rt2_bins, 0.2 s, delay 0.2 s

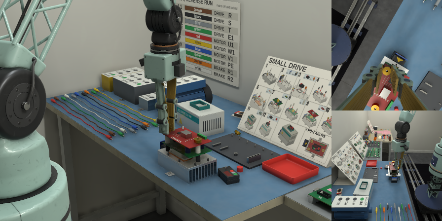R 613 258 142, 0 0 -100, 93 38 0, 23. Base. Camera -235 -977 734, 53 78 -34, 82 -57 -3

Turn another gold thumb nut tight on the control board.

0 128 127 128 128 128 66 234 128 128 128
